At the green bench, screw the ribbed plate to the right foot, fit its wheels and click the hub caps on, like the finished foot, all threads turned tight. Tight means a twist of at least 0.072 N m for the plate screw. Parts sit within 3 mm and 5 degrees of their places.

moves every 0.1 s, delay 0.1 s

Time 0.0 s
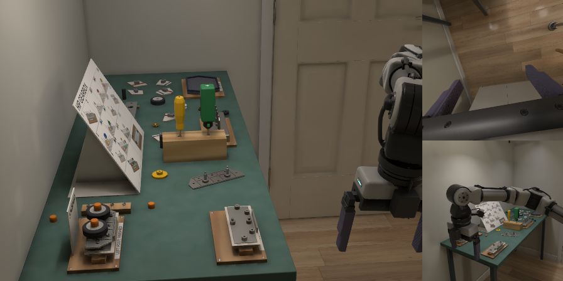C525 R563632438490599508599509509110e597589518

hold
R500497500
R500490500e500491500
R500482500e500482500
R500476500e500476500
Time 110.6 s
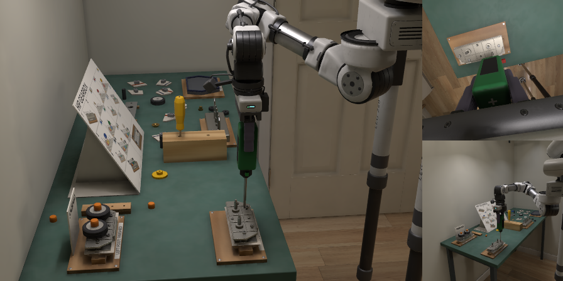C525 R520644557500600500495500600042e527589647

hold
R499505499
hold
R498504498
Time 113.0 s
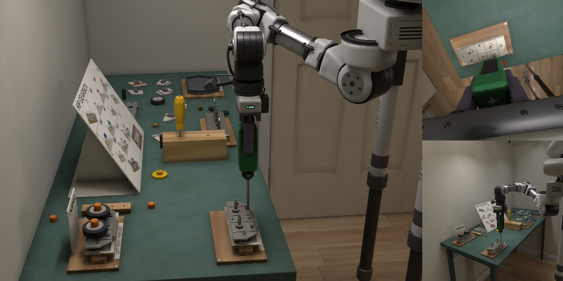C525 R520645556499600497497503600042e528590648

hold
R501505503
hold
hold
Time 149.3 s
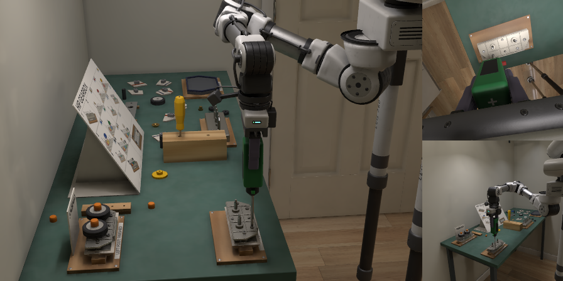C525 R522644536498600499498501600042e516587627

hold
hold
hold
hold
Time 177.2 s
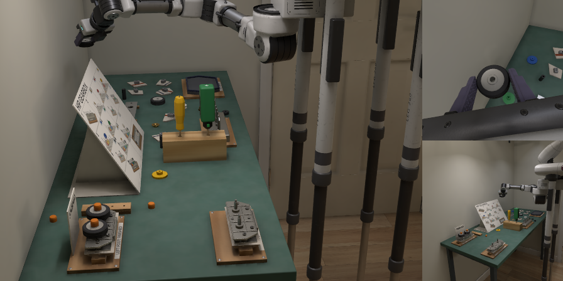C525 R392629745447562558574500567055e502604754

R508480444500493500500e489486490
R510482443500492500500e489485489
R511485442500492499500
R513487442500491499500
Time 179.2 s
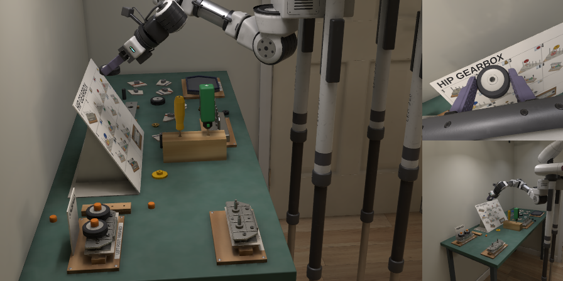C525 R432621632423562513516500599055e472586715

R537514452499487499500
R538514453500487500500
R539516455500487500500
R539516456500487500500
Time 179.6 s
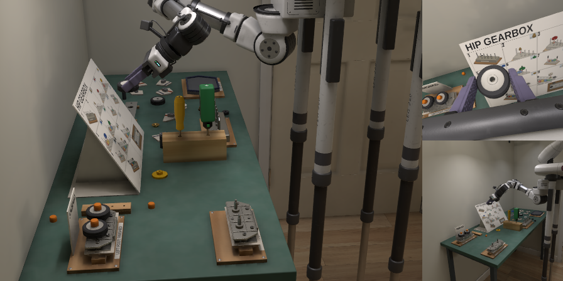C525 R447626612422562499499500600055e466586699

R540517457500487500500
R542518458500487500500
R543519459500487499500
R543520460500487499500e500504452
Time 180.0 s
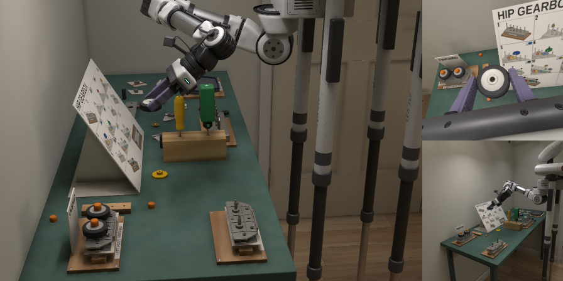C525 R463633595423562485481500598055e462588681

R544520462500487500500
R545521463500487500500
R546522464500487500500
R545523465500488500500
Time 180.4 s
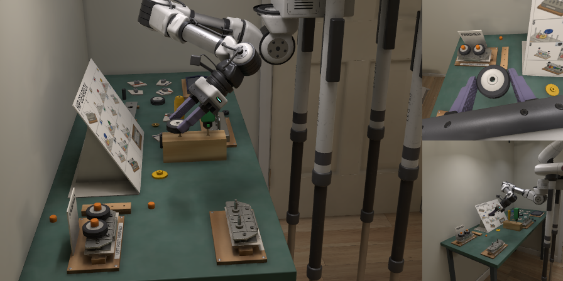C525 R480641579427562472464500593055e463590661

R546524467500488499500
R546525468500488499500
R547526469500488500500
R546527470499489500500
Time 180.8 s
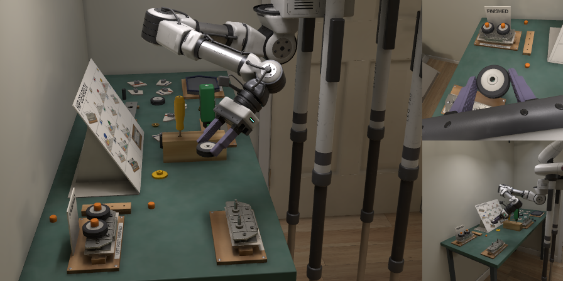C525 R499651565433563460449499586055e467596642

R546529472499489500500e521514459
R543530475500490500500
R536528479500492500500
R528526484500494499500
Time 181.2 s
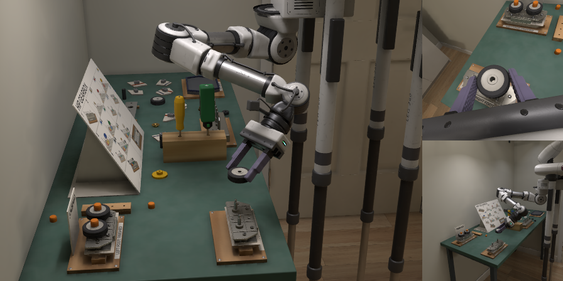C525 R517663554439562450437499577055e476602624

R518521490500496499500
R512515495500497500500
R505508498
R502503499
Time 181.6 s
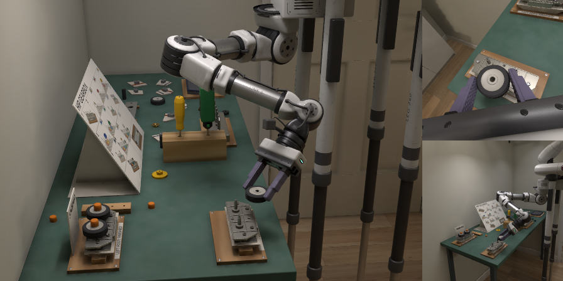C525 R525671549443562447432500573055e481608617

hold
hold
R496499496
R491499490
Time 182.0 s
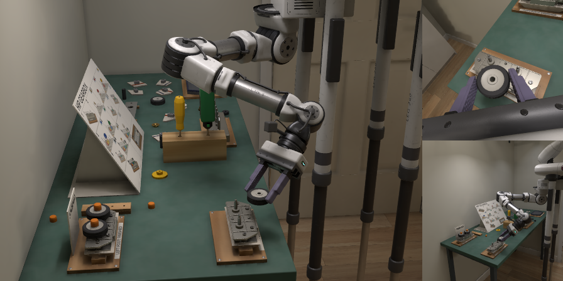C525 R526672548443562446431500573055e481609616

R485499485
R482499482
R482499481
R483499481
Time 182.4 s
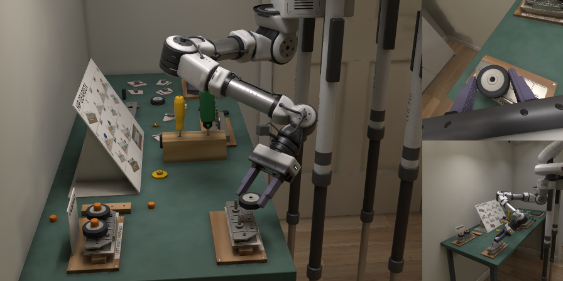C525 R520672542443562447432500573055e480608618

R485500484
R488501488
R493503493
R497503497
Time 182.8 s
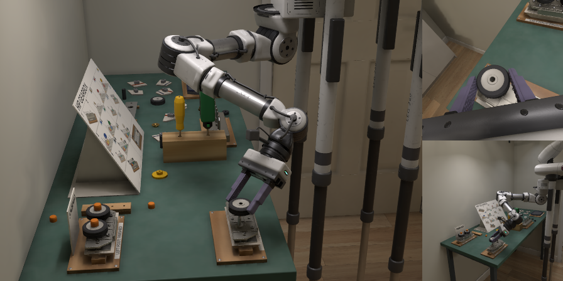C525 R514672536443562447432500573055e479608619

R500502499
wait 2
R500500500
hold
R500501500
R500504500
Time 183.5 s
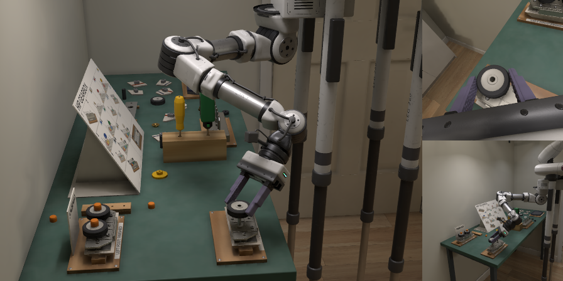C525 R514673536443562447431500573055e479609619

R500506500
R500506500
R500505500e502500498
R500506500
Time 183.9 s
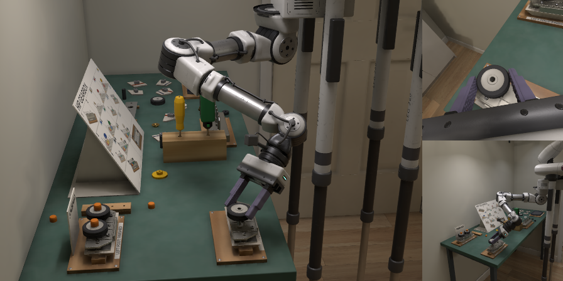C525 R514675536443562447431500573055e479610619

R500506500
R500506501
R500506500
R500506500
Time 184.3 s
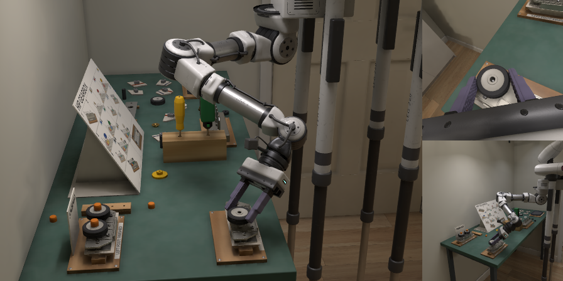C525 R514677536443562447431500573055e479610618

R500506500
R500506500
R500506500
R500506500
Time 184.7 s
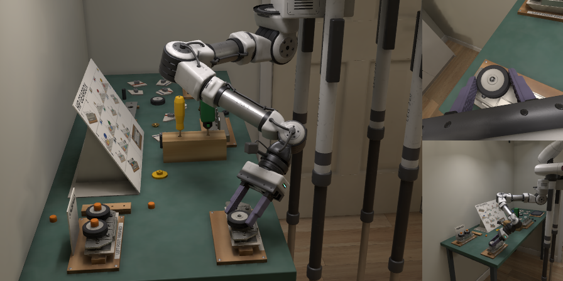C525 R514680536443562447432500573055e480612618

R500504500
hold
hold
R500500500500500500500
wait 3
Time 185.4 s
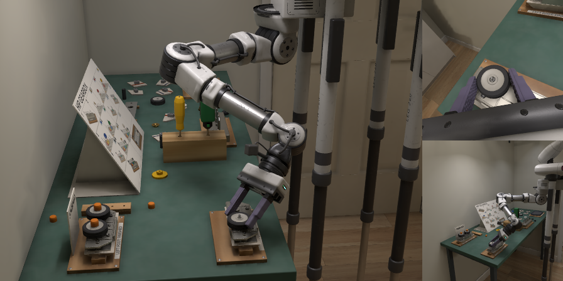C525 R514681536443562446432500573055e480613618

R500500500500500500510
R500500500500500500507
hold
hold
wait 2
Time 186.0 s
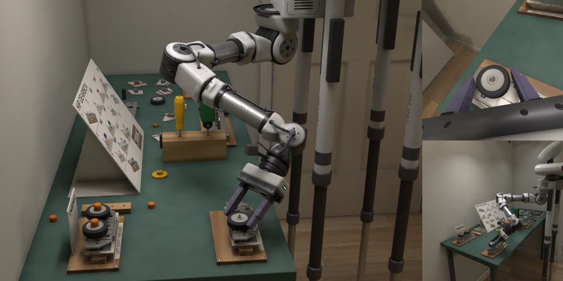C525 R514681536443562446432500573062e480613618

R500498500
R500492500
R497484503
R491477508500502499500
R482473515500504499500
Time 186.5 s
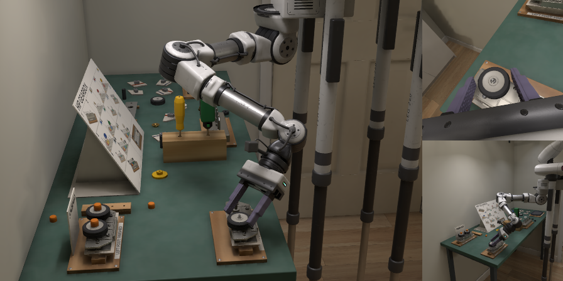C525 R514678536443562446431500573062e479611619

R473470523500507500500
R466468530500509500512
R463467533500510500500e481476536
R462468535500510500500e483476538
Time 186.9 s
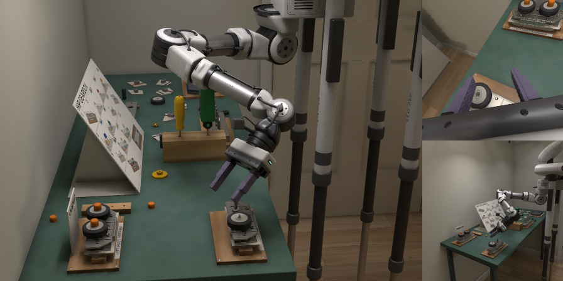C525 R504666545439562451438500578062e473604628

R463469536500510500500e485476540
R464470537500510500500e487480541
R464471538501511500500
R465472539501511500500
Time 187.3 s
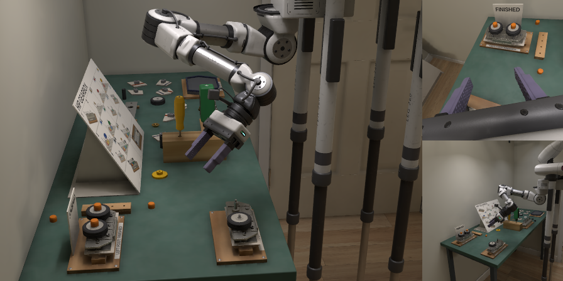C525 R489653559433563460449501586074e466595645

R465473540500511501500
R465474541500512501500
R466474543500513500500
R467475544500513500500
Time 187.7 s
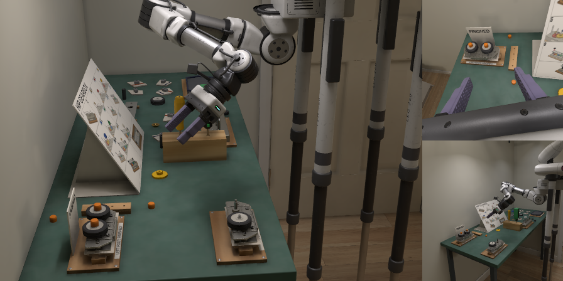C525 R475642576427562471463500593074e463589663

R468477545500513500500e502487546
R469479547501513500500e505487546
R470480548501513500500
R471481550500514500500
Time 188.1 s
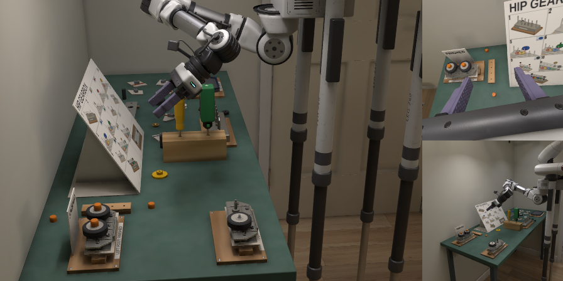C525 R463633594424563484480500598074e464584682

R472483551500514501500
R474485553500515501500
R476487553500515500500
R477488555500515500500e517497543
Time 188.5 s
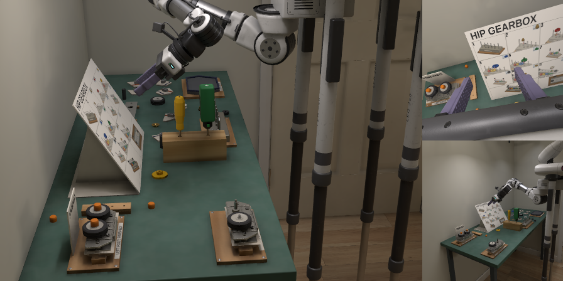C525 R451626615422562499499500600074e468583701

R478491556500515500500e520497542
R480493557501515500500
R482495557501515500500
R484498558500516500500
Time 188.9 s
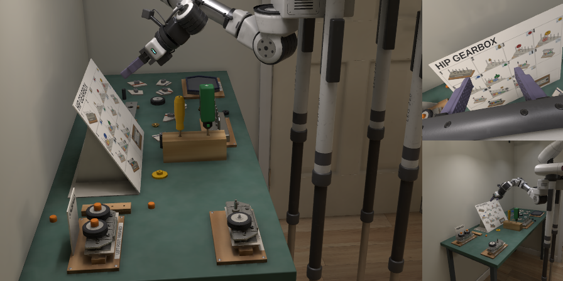C525 R443622637424563515520500598074e475582718

R487500559500516500500
R489503560500516500500
R490505560500515500500e528505533
R492508559500515500500e531499530
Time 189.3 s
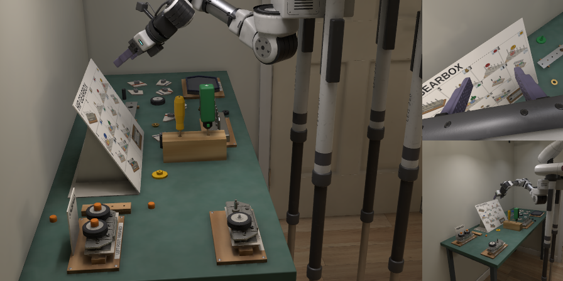C525 R437622661429563531541500591074e485585733

R494510559501515500500e536488526
R497513558501515500500e534492524
R499515558500515500500e531501523
R500518557500514500500
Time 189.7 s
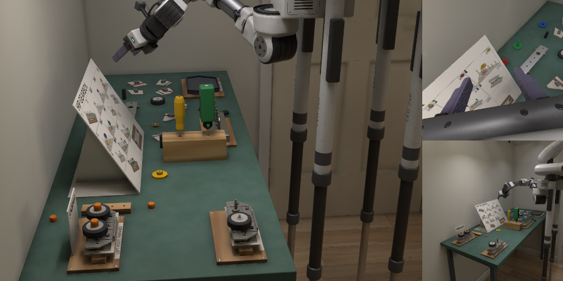C525 R435626685437563546559500581074e498583745

R501520557500514500500
R503522555500514500500
R504524554500514500500
R506526553500513500500e526511515
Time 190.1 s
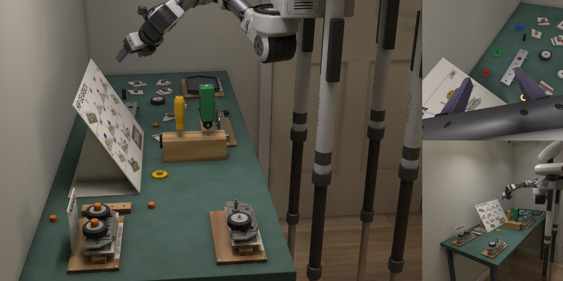C525 R435634708447563557574500568074e510588754

R507527552500512500500
R508528550500512500500
R508530549500511500500
R509532548501511500500
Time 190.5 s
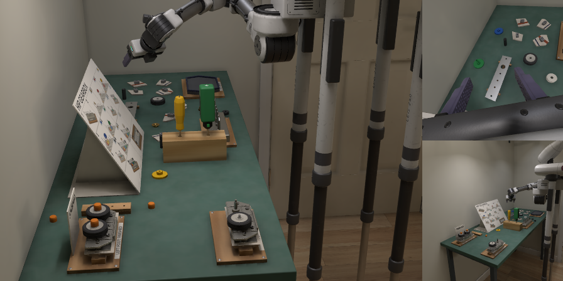C525 R438644729458563565584500554074e520593760

R511534548501511500500
R511535546500510500500
R512536544500510500500e517515507
R512537543500509500500
